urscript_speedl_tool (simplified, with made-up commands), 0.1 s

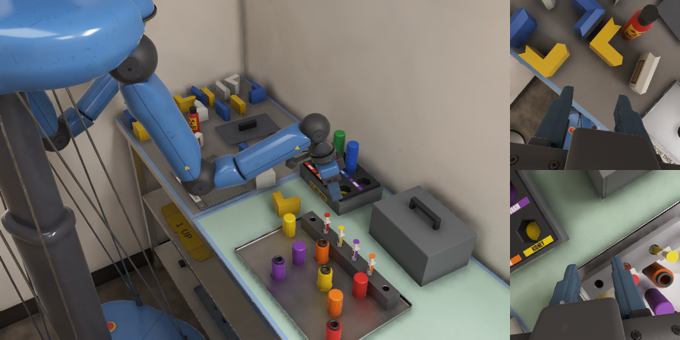R 193 946 1102, 28 96 5, 14 1 -99, 38. L -368 922 1532, 16 94 30, 89 0 -46, 50. Base. Camera 1104, -2 62 79, 100 3 0

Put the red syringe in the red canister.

right: speedl(in_tool([-0.112, 0.127, 0.005, 0.37, 0.20, -1.12]), a=5)
right: rq_move(152)
left: speedl(in_tool([0.000, 0.000, 0.000, 0.00, 0.00, 0.00]), a=5)
left: rq_move(121)
set_base([0.000, 0.000, 0.00])
